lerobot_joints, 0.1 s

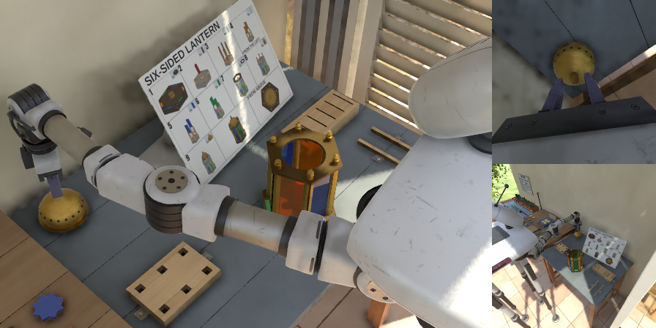R joints -25 92 91 32 88 91 115, 943 110 104, 0 0 -100, -85 53 0, 38. Torso joints 628. Base. Camera 74 600 1123, 41 -56 -72, -80 -60 1
{"j1.pos": -24.8, "j2.pos": 92.0, "j3.pos": 91.3, "j4.pos": 31.6, "j5.pos": 87.7, "j6.pos": 90.9, "j7.pos": 115.3, "grip.pos": 34, "t1.pos": 627.7, "forward.pos": 0.0, "left.pos": 0.0, "turn_left.pos": 0.0}

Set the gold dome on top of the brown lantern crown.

{"j1.pos": -25.1, "j2.pos": 90.6, "j3.pos": 91.7, "j4.pos": 32.2, "j5.pos": 88.1, "j6.pos": 89.4, "j7.pos": 115.0, "grip.pos": 34, "t1.pos": 627.8, "forward.pos": 0.0, "left.pos": 0.0, "turn_left.pos": 0.0}
